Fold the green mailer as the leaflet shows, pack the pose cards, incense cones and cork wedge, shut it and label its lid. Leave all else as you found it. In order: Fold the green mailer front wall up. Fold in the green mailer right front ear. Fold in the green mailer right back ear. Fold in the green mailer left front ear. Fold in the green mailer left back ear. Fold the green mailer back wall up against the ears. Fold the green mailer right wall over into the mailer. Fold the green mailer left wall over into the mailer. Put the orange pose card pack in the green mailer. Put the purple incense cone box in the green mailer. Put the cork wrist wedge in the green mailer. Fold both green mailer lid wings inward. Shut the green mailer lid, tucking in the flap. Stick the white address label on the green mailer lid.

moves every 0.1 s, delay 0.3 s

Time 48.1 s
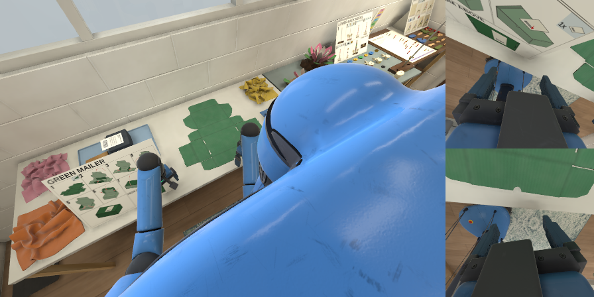C559 R527700354500600500570500572094e529654275 L435694314500600500570500572094e448646235 E455558

hold
R494495496500496500500 L497502486
R485487489500490500500 L492506466
R478488483500485500500 L488509453
R474495480500483500500 L487510449
R472500480500482500500 L488510449
R472502480500481500500 L488510451
R473503481500481501500 L492507465
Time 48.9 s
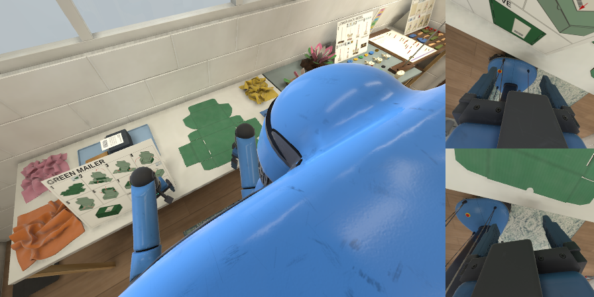C559 R518696348500600500553500585094e530654271 L431698295500600500570500572094e450652219 E455558

R473503481500481501500 L497503485
R473502481499482500500
R473502480499482500500
R472502480500481501500
R472502480500481501500
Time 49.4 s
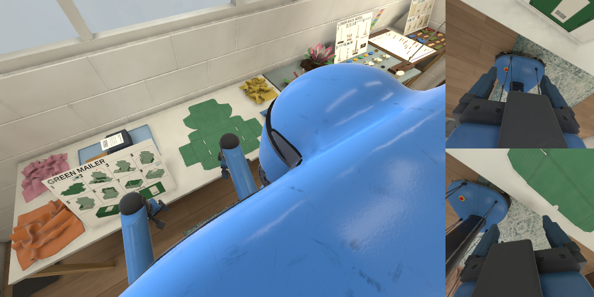C559 R501698335501600500516500599094e534653265 L428701280500600500570500572094e452654205 E455558

R473502480500482501500
R473502481499482501500
R472502481499481500500
R472501481500481500500 L500500500
R472502480500482501500
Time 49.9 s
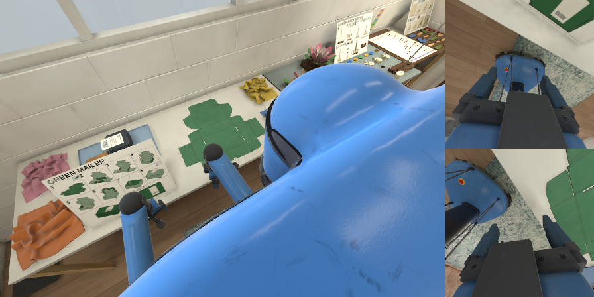C559 R488699325500600500483500599094e539653265 L428701280500600500570500572094e452654205 E455558

R472502480499482501500
R472502480499482500500
R472502481500481500500
R473502481500481501500
R472501481499482501500
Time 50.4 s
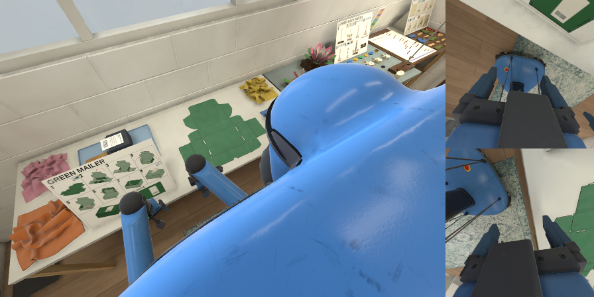C559 R471700313501600500446500584094e538653270 L428701280500600500570500572094e452654205 E455558

R480501485499487500500
R492500494
R499500499500499501500
hold
hold
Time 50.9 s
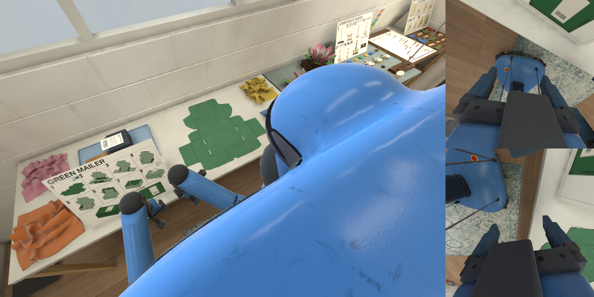C559 R461701305501600500428500570094e533654274 L428701280500600500570500572094e452654205 E455558

R500497500 L500497500
R500490500e499491500 L500490500e500491500
R500483500e499482500 L500484500e500482500
R500483500e499480500 L500483500e500480500
R501488500e499486500 L500487499e500486500
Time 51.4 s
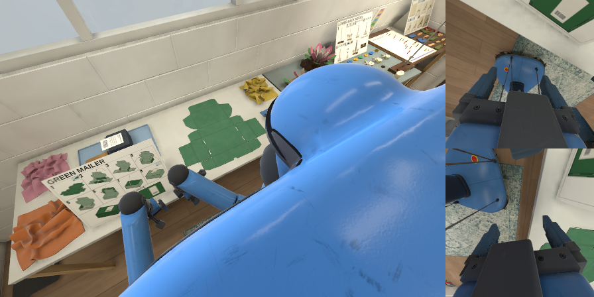C559 R461700305500600500428500570094e534654274 L428700280500600500570500572094e452654205 E455558

R500494500
L500499500
hold
R500499500
hold
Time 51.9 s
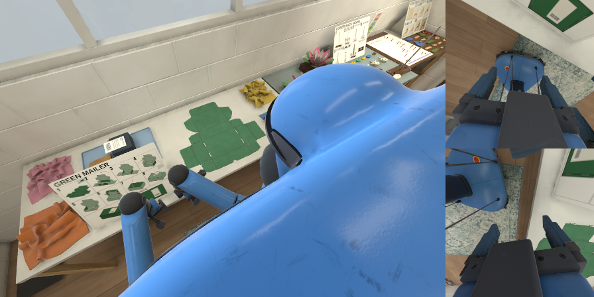C559 R461701305500600500428500570094e533654274 L428701280500600500570500572094e452654205 E455558

hold
B503494496
B507485491
B511474485
R502501504499500500500 B514465480
B518457475
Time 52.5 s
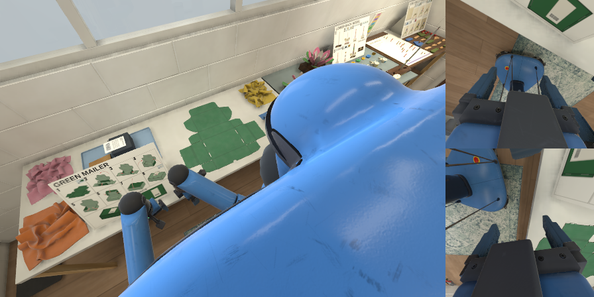C558 R461700306500600501428499570094e535654277 L428701281500600500570500572094e453654208 E455558

B521451471
R500500501 B522446467
B523442465
B524440465
B525440465
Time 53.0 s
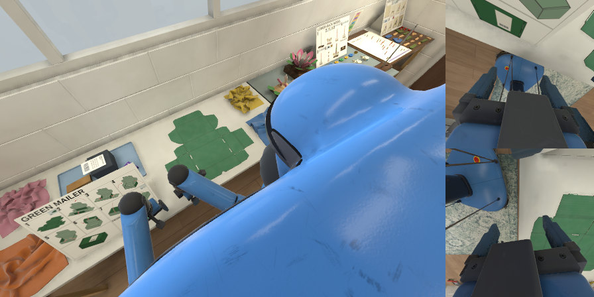C559 R461701305500600500428500570094e536654277 L428701280500600500570500572094e453654209 E455558

B524442465
B522445467
B520451471
B518458474
B514466479
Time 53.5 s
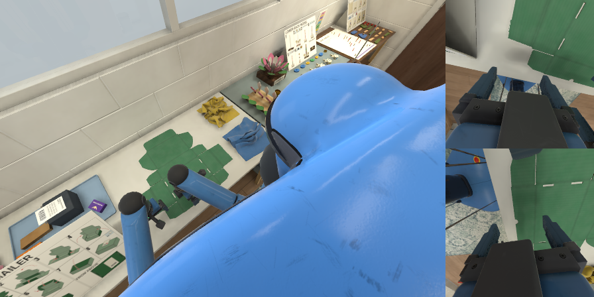C559 R461701305500600500428500570094e535654276 L428701280500600500570500572094e453654208 E455558

B511474485
B507484491
B503493496
hold
hold
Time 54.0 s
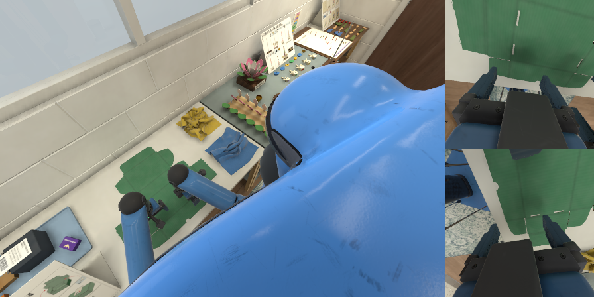C559 R460701305500600500428500570094e533654273 L427701280500600500570500572094e452654205 E455558

hold
hold
hold
E502500
E517501
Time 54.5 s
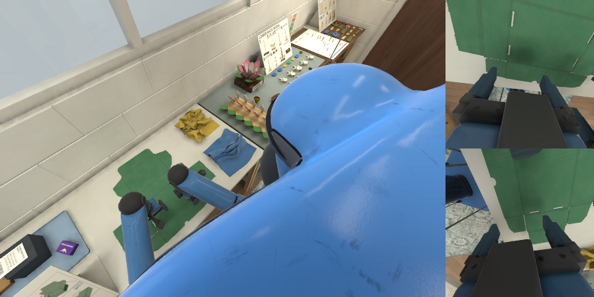C559 R461701306500600500428500570094e534654275 L428701281500600500570500572094e453654206 E455558

E544502
E578503
E608503
E629504
E637505
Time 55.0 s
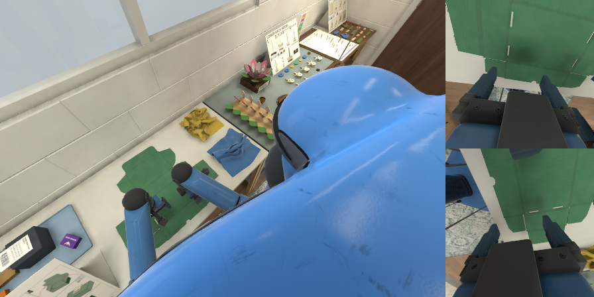C559 R469701309500600500436500577094e538654270 L434701288500600500577500564094e450654211 E461558

E631505
E612504
E582502
hold
hold
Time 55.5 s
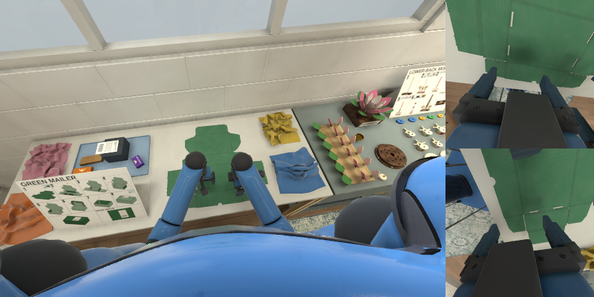C560 R528700311500600500500500600094e556653237 L487700317500600500600500500094e450653248 E501560

hold
hold
hold
hold
hold
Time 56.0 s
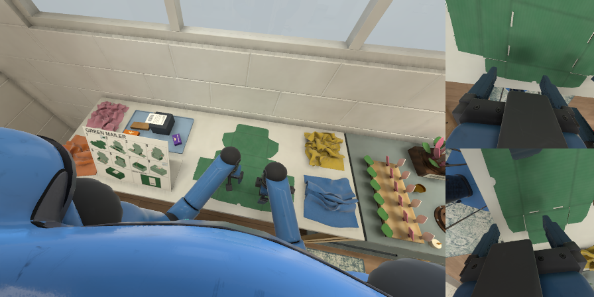C561 R546700303500600500522500598094e557653225 L507700318500600500598500478094e456653258 E513560

R495506499 L508509512
R491513498501500500500 L516519525
R490516498 L519522530
R490516498501500500500 L519522529
R490515498502500500500 L518522528
R490514498 L517523527
R489514498501500500500 L514527521
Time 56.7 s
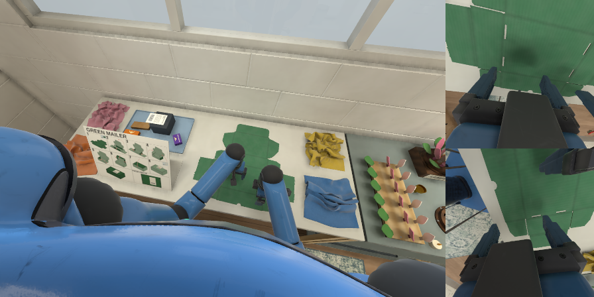C561 R541706302500600501522499598094e557653223 L514709330500600499598500478094e464651268 E513560

R489515498502500500500 L509531514
R491516498 L504525507
R492516498501500500500 L501515502
R493516498 L500510499
R494517498 L500508499
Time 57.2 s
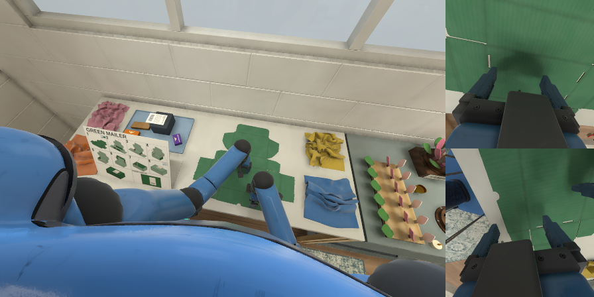C561 R536714301501600504522496597094e558653222 L520723340500600499598500478094e472646280 E513560

R497517500 L500508500
R500517501 L500511500
R501511502 L500512500
hold
hold
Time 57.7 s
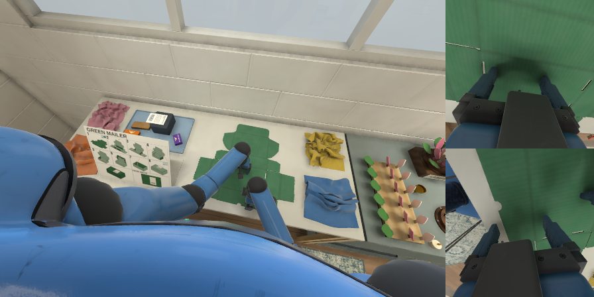C560 R534725302501600505522495597094e559653225 L521727342500600500598500478094e474646282 E513560

R500500501500500500500
hold
hold
hold
hold
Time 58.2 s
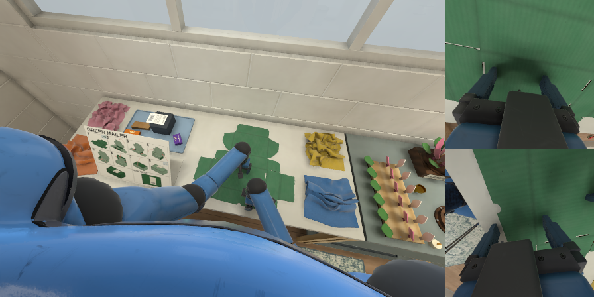C560 R534725301501600505522495597094e559653224 L521727342500600500598500478094e474646282 E513560

R502501503
R502501504
R501501504
hold
hold
R501504503
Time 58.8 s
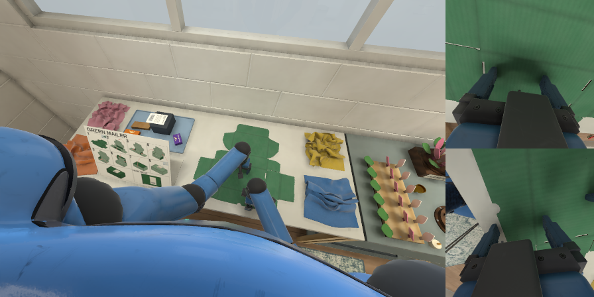C560 R534726302501600505522495597094e559653225 L521727342500600500598500478094e474646282 E513560

R502506505
R503505508
R503503512
R503500512
R502497509
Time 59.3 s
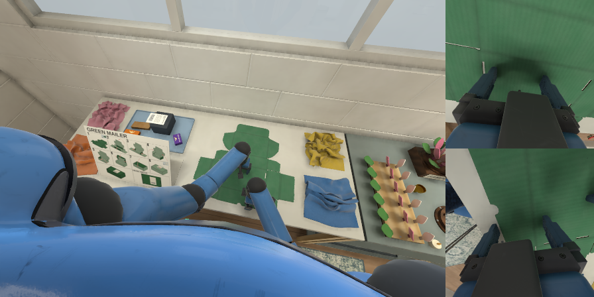C560 R534727303501600504522496597094e558653227 L521727342500600500598500478094e474646283 E513560

R502493508
R501489508
R501486509
R501484511
R501484513
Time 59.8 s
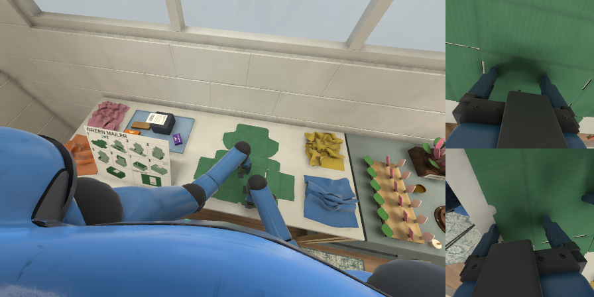C560 R535724304501600504522496598094e557653227 L521727342500600500598500479094e474646282 E513560

R502485514
R503489510
R502490509
R501494506
hold
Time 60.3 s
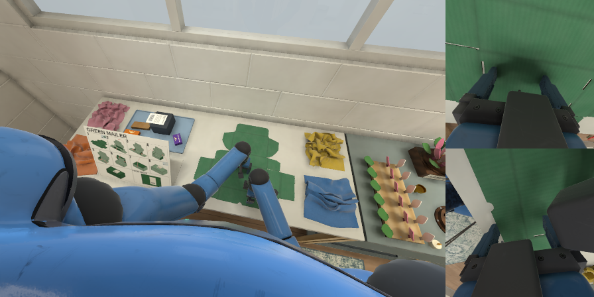C561 R535716309501600505522495597094e557653230 L521727342500600500598500479094e474646282 E513560

R501501502
hold
hold
hold
R500501501
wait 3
R499509490500499500500
R497518480
R498525482
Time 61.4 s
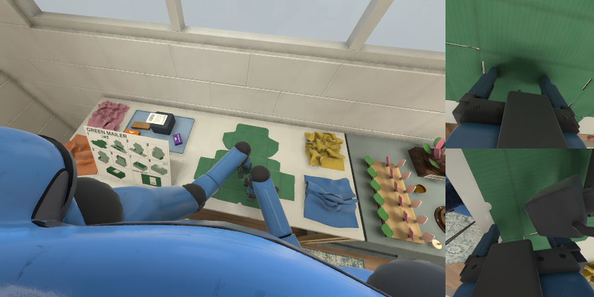C560 R535715310501600505522495597094e556653231 L522727342500600501598500479094e474646282 E513560

R499528491
R500521499
R501511504
R502505509
R504504513501499500500
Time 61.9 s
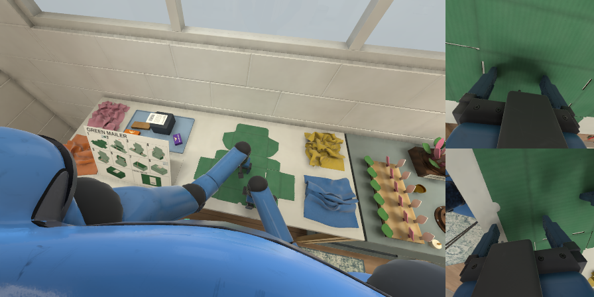C560 R534727303501600505521495598094e558653225 L521727342500600501598500479094e474646282 E513560

R504501514
R503498510
R502494509 L498512497
R501489509
R501486510
